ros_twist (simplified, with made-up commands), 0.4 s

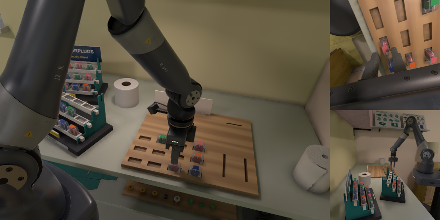R 398 -175 821, 0 1 -100, 96 29 0, 29. Base. Camera -40 -365 1320, 72 39 -58, 50 -86 5

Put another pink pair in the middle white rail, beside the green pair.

twist: {linear: {x: 0.001, y: -0.001, z: -0.057}, angular: {x: 0.00, y: 0.00, z: 0.00}}
gripper: {position: 0.029}
cmd_vel: {linear: {x: 0.000, y: 0.000}, angular: {z: 0.000}}
